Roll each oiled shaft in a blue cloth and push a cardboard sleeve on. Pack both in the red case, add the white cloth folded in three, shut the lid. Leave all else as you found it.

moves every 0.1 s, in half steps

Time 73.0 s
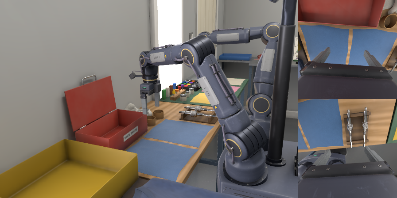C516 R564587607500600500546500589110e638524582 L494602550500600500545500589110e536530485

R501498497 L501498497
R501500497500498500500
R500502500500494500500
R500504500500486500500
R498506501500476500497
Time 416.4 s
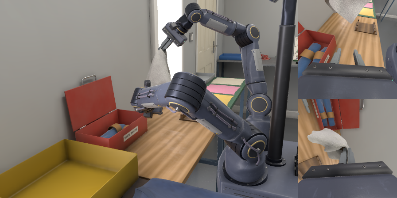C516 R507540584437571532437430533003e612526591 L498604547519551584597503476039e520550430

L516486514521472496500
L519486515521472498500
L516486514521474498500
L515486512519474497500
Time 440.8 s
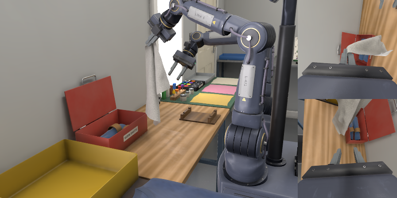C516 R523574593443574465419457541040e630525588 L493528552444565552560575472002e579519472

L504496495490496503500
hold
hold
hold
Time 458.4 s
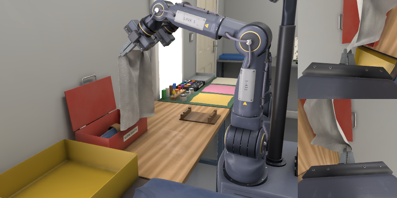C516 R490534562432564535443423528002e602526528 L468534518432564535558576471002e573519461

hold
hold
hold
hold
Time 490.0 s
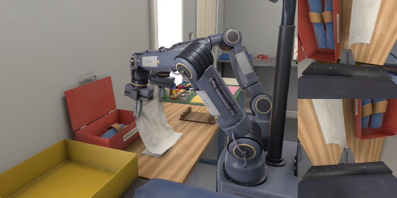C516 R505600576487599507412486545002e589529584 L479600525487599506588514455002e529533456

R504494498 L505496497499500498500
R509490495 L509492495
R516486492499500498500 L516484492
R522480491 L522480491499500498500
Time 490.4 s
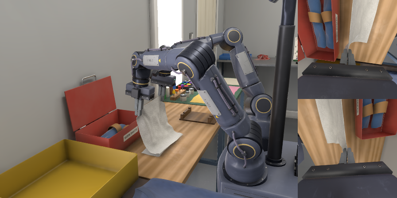C516 R507598575488599506412486545002e591528584 L481598524488599505588513455002e530533455

R528476488499500498500 L528474488
R529472487499500498500 L529472487499500498500
R530472484498500496500 L530472484499500498500
R530472484 L530472484498500496500
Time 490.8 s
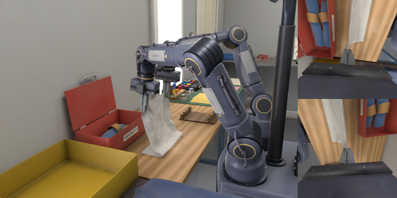C516 R513593572489599505412488545002e595527583 L487593521489599505589512455002e535530453

R530474484498500496500 L530474484498500496500
R533476485 L533476485498500496500
R535480484498500496500 L534478482
R535482481 L535482481498500496500
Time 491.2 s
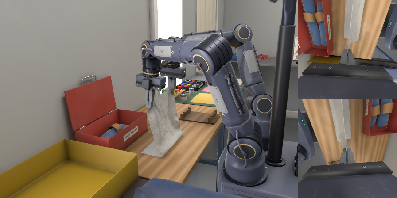C516 R519588569491600504411490545002e600525583 L494588518491600504589510455002e540528450

R535486481498500496500 L535486481498500496500
R537488481500500496500 L537488481498500496500
R537490481497500495500 L540490481497500495500
R537490481497500495500 L539490480497500495500
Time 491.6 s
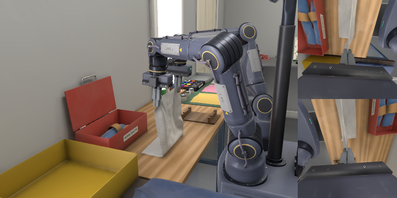C516 R527586565494600503411493545002e605524582 L501586514494600503589506455002e547526447

R538498482497500495500 L535496481497500495500
R535504481497500495500 L535502481497500495500
R535510481497500495500 L534512482497500495500
R535516484497500495500 L534518482497500495500
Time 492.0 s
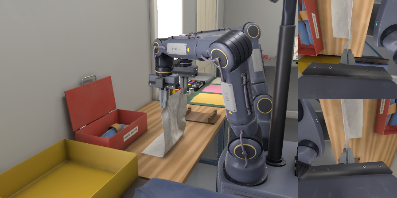C516 R534588562498600502411498545002e609523582 L508587511498600501589502455002e552525445

R535520484497500495500 L534520482496500493500
R534522482496500493500 L534520482496500493500
R534522482496500493500 L535520484496500493500
R533522485496500493500 L532522483496500493500
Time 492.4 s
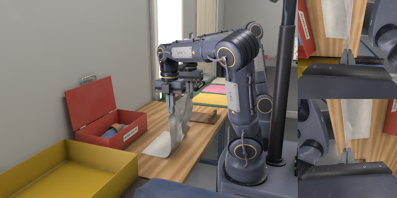C516 R541592558503600499411503546002e612523583 L515592507503600498589497455002e556524444

R531522486497500495500 L530522484497500495500
R528524485497500495500 L530524484497500495500
R530526484497500495500 L530526484497500495500
R528528485497500495500 L528526485497500495500
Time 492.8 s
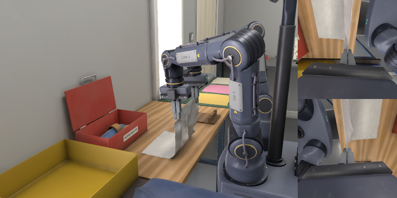C516 R547598555507600497411507545002e614523583 L521597504506600496589493455002e560524443

R526528489497500495500 L525528487497500495500
R524526490497500495500 L523526488497500495500
R525526487497500495500 L525526487497500495500
R527528486497500495500 L527528486497500495500
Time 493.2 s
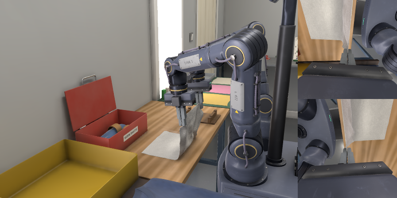C516 R551603553510599496412511545002e615523583 L525603502510599494589489455002e561524442

R527528486497500495500 L527528486497500495500
R528528488495500496500 L527528486497500495500
R526528489497500495500 L527528486497500495500
R524528490498500496500 L525528487
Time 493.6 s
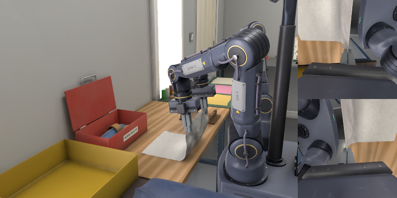C516 R557610550514599494412515545002e615523583 L531610499514599492588484455002e562524442

R518528491498500496500 L518528491498500496500
R511526494 L511526494
R502526499 L500526500
R496526505 L495526503
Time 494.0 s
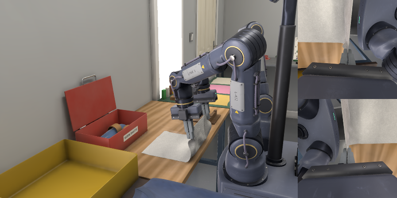C516 R558616550515599493412517545002e613523583 L532615498515599492588483455002e560524442

R490526507501500502500 L490524507501500502500
R489522508 L489522508502500504500
R486520507502500504500 L486520507502500504500
R484520508503500505500 L484520508502500504500
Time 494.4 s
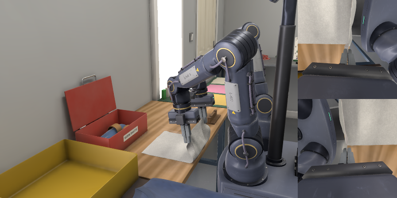C516 R555620551514599494412515545002e609524583 L530620500514599493588484455002e555525444

R482518509503500505500 L482518509503500505500
R482518509503500505500 L484516508503500505500
R482516509503500505500 L484516508503500505500
R485516510503500505500 L484518508503500505500
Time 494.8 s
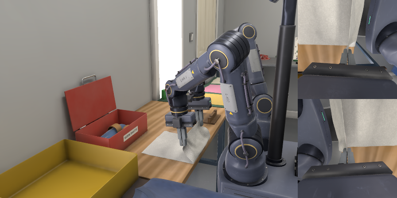C516 R551624553510599496412511545002e605524583 L526624502510599494589488455002e551525445

R485518510503500505500 L482518509504500507500
R484518508504500507500 L484518508504500507500
R484518508504500507500 L486518507503500505500
R488516506503500505500 L486516507503500505500
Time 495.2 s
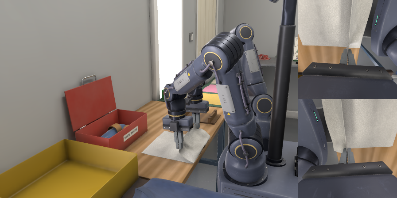C516 R547629555506600498411506545002e602525583 L522628504506600497589493455002e547526446

R489518508503500505500 L486516507503500505500
R489518508503500505500 L488518506504500507500
R490516507503500505500 L492516506503500505500
R491514505501500506500 L491514505503500505500
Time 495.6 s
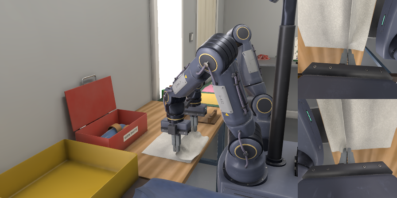C516 R544632557502600500411502546002e599525583 L519632505502600499589498455002e544527448

R495510503 L493510504
R496506502501500502500 L496506502
L500502500501500502500
R500498500501500502500
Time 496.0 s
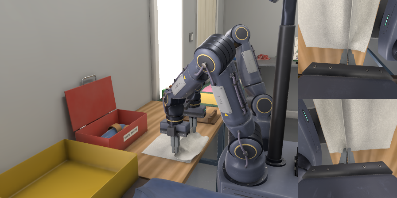C516 R543634557501600500411501546002e598526582 L518633506500600500589500455002e542528448

R503498501
L502498499
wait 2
R500502500 L500502500
R496506502499500498500 L496506502499500498500
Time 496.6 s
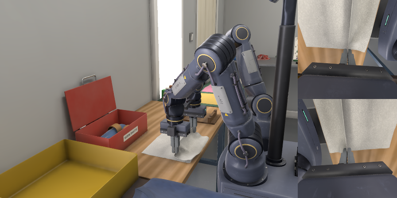C516 R543634557500600500411500546002e598526582 L518633506500600500589500455002e542528448

R495510503 L495510503
R494514505498500496500 L493514504498500496500
R494514505498500496500 L493514504498500496500e470514507
R494514505498500496500 L493514504498500496500e470514507
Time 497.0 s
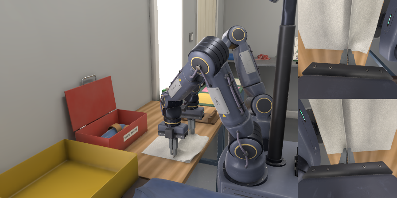C516 R542637558503600499411503545002e594527583 L516636506503600498589497455002e537530450

R493514504498500496500 L495512503
R495512503499500498510 L495512503499500498510
R496508505499500498507 L495508503499500498507
R497502504500500500514 L495502503499500498514
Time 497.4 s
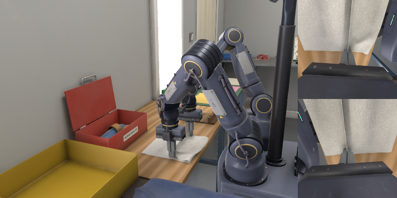C516 R540639559505600498411505545004e591528583 L515639507505600498589495455004e533531451

R497500504 L496498502
R496498502500500500513 L497498504500500500513
R495498503 L496500505
R495498503500500500512 L496500505499500503512
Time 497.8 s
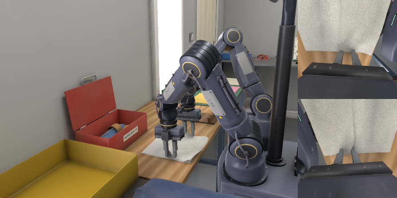C516 R539639559505600498411505545025e590529584 L513639508505600497589494455025e532532452

R493500504501500502500 L495498507
R492500502501500502512 L494498510501500502512
R490500503501500502500 L495498512
R490498503501500502511 L496500509501500502511
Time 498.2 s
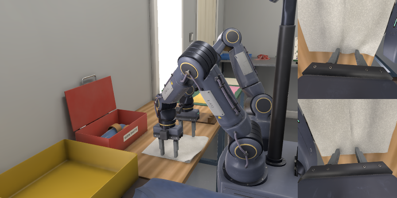C516 R537639560504600499411504545049e589529584 L512639510504600497589495455049e531533453

R491498505 L494500510
R493498504501500502500 L494500510501500502500
R495500503 L497498506
R498500501501500502500 L499498503501500502500
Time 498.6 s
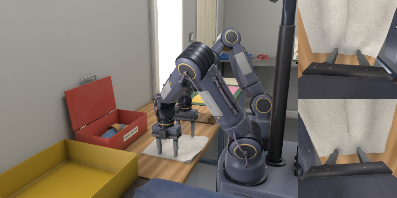C516 R535639561503600499411503546060e588529584 L510639511503600498589496455060e529533454

hold
R502498499500500500503 L502498499500500500503
hold
hold
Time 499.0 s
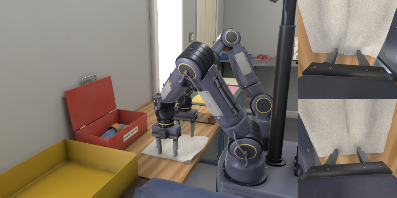C516 R535639561503600499411503546063e588529584 L510639511503600498589497455060e529533454

hold
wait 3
R502500499 L502502499
R502502499 L500502500
R501504502 L501504502
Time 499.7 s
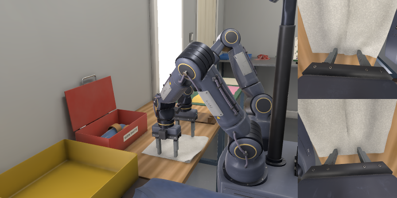C516 R535640561503600499411503546063e588530584 L510639511503600498589497455063e529533454

R501506502 L501506502
R500506500 L500506500
R500506500 L498506501501500502500
R500504500 L498506501
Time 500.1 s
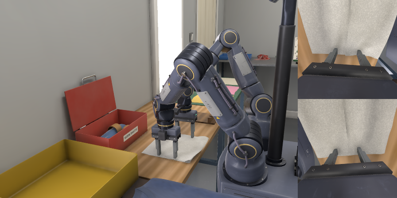C516 R535641561503600499411503546063e587530584 L510641512502600498589497455063e528534454

R501504502500500500497 L500506500500500500497
L500504500500500500496
R500506500 L500504500500500500509
R500506500500500500496
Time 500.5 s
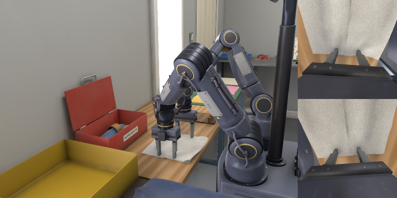C516 R534641561503600500411503546060e586530584 L509641512502600499589498455059e528534455

hold
R503504501499500498503
hold
hold
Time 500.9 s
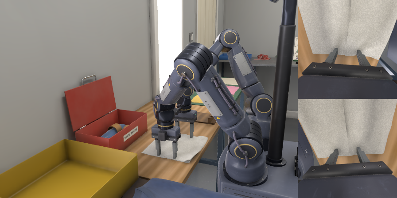C516 R534641561503600500411502546059e586530584 L509641512502600499589498455061e528534455

hold
hold
hold
R504504498500500500496 L504504498499500498496
R505504497500500500490 L505504497499500498490
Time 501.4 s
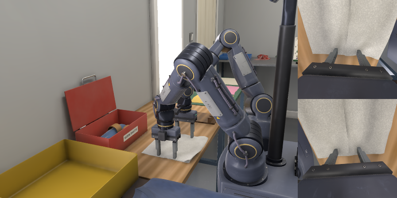C516 R534641561502600500411502546062e587530583 L509641512502600499589498455062e528534455

R508504498499500498490 L507504496499500498490
R510504497499500498490
R508504498499500498497 L507504496499500498497
R510504497499500498493 L509504495499500498493
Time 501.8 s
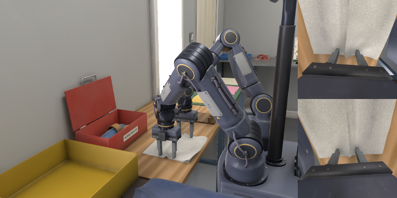C516 R535641561503600500411502546045e587530583 L510641512502600499589498455052e528534454

R510504497 L511504494
R509504495499500498497 L509504495499500498490
R507504496 L507504496
R507504496499500498495 L507504496499500498497
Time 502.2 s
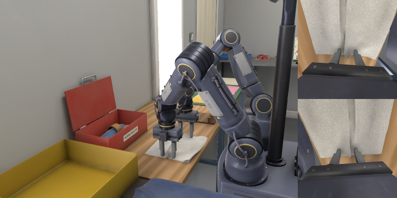C516 R536641560503600499411503546037e587530583 L511641511502600499589498455037e529533454

R510504497 L509504495
R510504497499500498496 L509504495499500498496
L509504495
R507504496 L507504496
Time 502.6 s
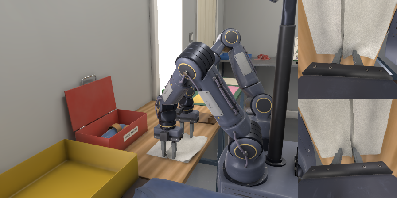C516 R537641560503600499411503545033e588529583 L512641511502600498589497454033e529533454

L507504496
hold
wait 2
R506504499499500498496 L505504497499498498496
R508504498499500498490 L507504496499498498490
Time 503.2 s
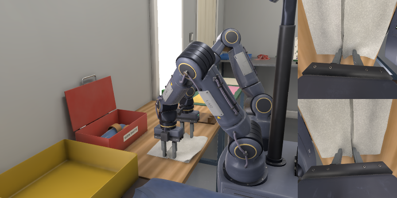C516 R537641560503600499411503545033e588529583 L512641511502600498589497455033e530533454

R510504497499500498490 L509504495499500498490
R510504497 L509504495
R507504496499500498497 L507504496498500496497
R509504495499500498493 L509504495498500496493
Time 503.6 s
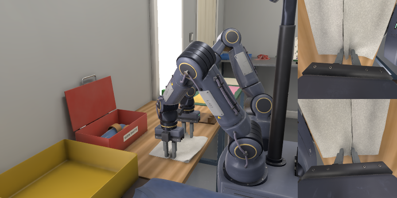C516 R538641559504600499411504545023e588529583 L513641510503600498589496455023e530533453

R510504497498500496500 L509504495
R510504497498500496490 L508504494499500498490
R508506498 L508504494
R508506498 L507504496496500497500
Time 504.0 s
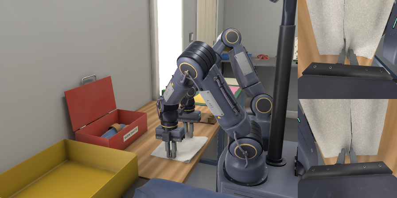C516 R539641559505600498411505545014e588529583 L514641510504600498589495455013e530533453

L505504497
hold
hold
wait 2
R508504498499500498493 L507504496500500500493
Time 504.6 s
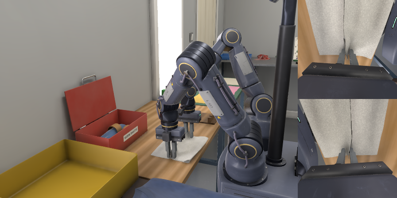C516 R539641559505600498411505545014e589529583 L514641510505600497589494455013e530533454

R510504497499500498493 L509502495500500500493
R508504498499502498493 L509502495499500498493
hold
hold
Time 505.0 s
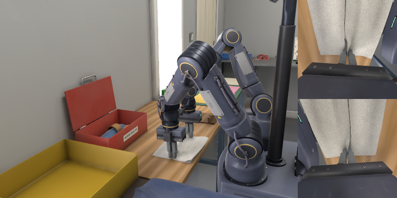C516 R540641558505600498411506546005e589529583 L515641509505600497589494455004e530533453

hold
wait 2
R504500500500500500500 L502498499
R504494500 L502492499
R503484501501500502500 L502482499501498502500
